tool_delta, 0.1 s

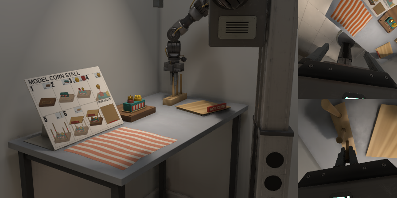R 142 404 2061, 0 100 0, 83 0 -56, 11. L 34 -26 1328, 0 100 0, 15 0 99, 110. Base. Camera 519, 0 23 97, 100 0 0

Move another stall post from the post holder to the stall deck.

R500500487500500500489 L500500500
